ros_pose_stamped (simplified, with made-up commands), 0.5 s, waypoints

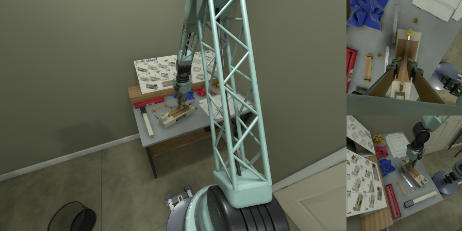R 764 -175 116, 0 0 -100, -96 -27 0, 22. Camera 55 180 792, 65 -26 -71, -37 -93 0
pose: {position: {x: 0.7638, y: -0.1750, z: 0.1160}, orientation: {x: -0.797, y: 0.604, z: -0.002, w: 0.000}}
gripper: {position: 0.0223}

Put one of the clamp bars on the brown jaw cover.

pose: {position: {x: 0.8444, y: -0.2800, z: 0.1220}, orientation: {x: -0.796, y: 0.605, z: 0.000, w: 0.000}}
